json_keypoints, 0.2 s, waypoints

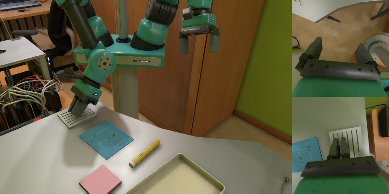R 633 -54 36, 48 -45 -76, -69 -72 -1, 8. L 517 345 224, 44 6 -90, -53 -79 -31, 94. Camera 1220 231 504, -83 -6 -56, -8 100 1
{"right": {"points": [576.0, 0.0, 126.7, 643.1, -43.5, 36.1, 623.8, -63.8, 35.9]}, "left": {"points": [464.5, 337.8, 332.1, 486.8, 299.8, 206.8, 547.0, 390.0, 242.0]}}

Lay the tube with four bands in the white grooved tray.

{"right": {"points": [593.3, 29.8, 134.6, 661.7, -11.6, 44.0, 642.3, -33.1, 43.8]}, "left": {"points": [464.5, 337.8, 332.1, 486.9, 299.7, 206.8, 547.0, 390.0, 242.0]}}
